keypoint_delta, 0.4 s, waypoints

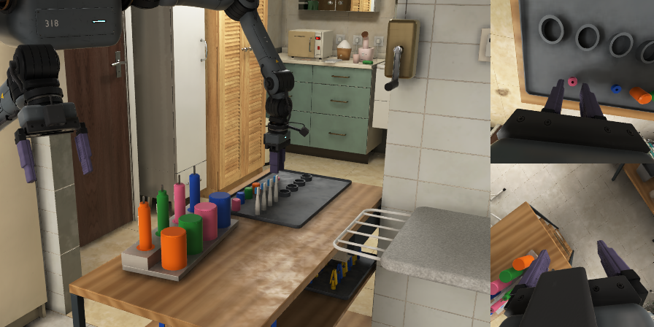R -338 325 1016, 25 89 -38, -80 -3 -60, 94. L 111 573 1844, 0 100 0, -48 0 -88, 32. Camera 619, 0 29 96, 100 -1 0

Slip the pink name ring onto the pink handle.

R500500500 L499529499
